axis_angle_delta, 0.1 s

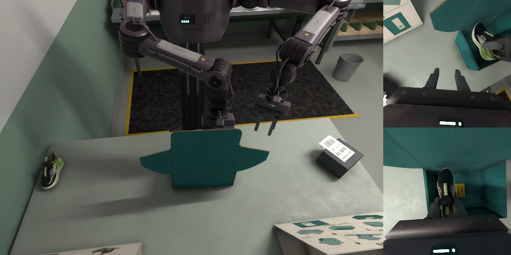R 555 56 155, 28 -1 -96, -1 -100 0, 32. L 532 229 201, 32 -18 -93, -50 -87 0, 39. Base. Camera 1066 -61 839, -66 3 -75, 5 100 -1

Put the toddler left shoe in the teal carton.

right position: 0.0 0.0 -3.6; rotation: 0.12 0.99 -0.01 0.6; gripper: 0.0
left position: 0.0 0.0 0.0; rotation: 0.95 -0.26 -0.15 0.1
base: 0.0 0.0 0.0
